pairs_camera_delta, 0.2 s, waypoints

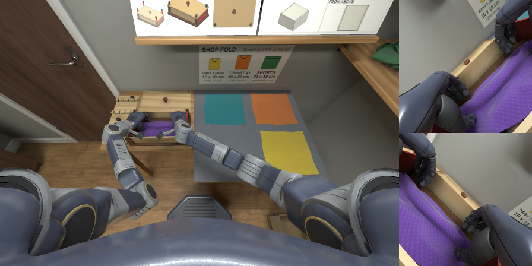R -131 -55 821, -9 22 97, -29 -94 18, 37, tips 15 19 124, 21 72 125, 4 71 125, -13 72 122, -28 74 109. L -302 -54 820, 8 22 97, -27 95 -19, 37, tips 15 -19 124, 21 -71 125, 4 -71 125, -13 -72 122, -28 -74 109. Base. Head 0 60. Camera 725, 0 -50 -87

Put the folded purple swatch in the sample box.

R: position x=+0 y=+0 z=+0 rotation rx=+0.0 ry=+0.1 rz=+0.0 grip=+6 thumb thumb_x=+0 thumb_y=-6 thumb_z=+1 index index_x=+0 index_y=+0 index_z=+0 middle middle_x=+0 middle_y=+0 middle_z=+0 ring ring_x=+0 ring_y=+0 ring_z=+0 little little_x=+0 little_y=+0 little_z=+0 | L: position x=+0 y=+0 z=-1 rotation rx=+0.0 ry=+0.1 rz=+0.0 grip=+4 thumb thumb_x=+1 thumb_y=+4 thumb_z=+1 index index_x=+0 index_y=+0 index_z=+0 middle middle_x=+0 middle_y=+0 middle_z=+0 ring ring_x=+0 ring_y=+0 ring_z=+0 little little_x=+0 little_y=-1 little_z=+0
